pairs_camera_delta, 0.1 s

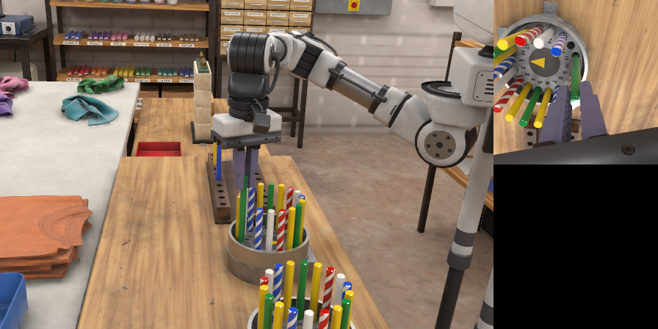R -4 28 929, -5 92 38, -89 14 -44, 10. Base. Camera 555, 4 -93 -37

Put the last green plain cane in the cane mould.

position x=+1 y=+5 z=+1 grip=-10 | base forward=+0 left=+0 turn_left=+0.0
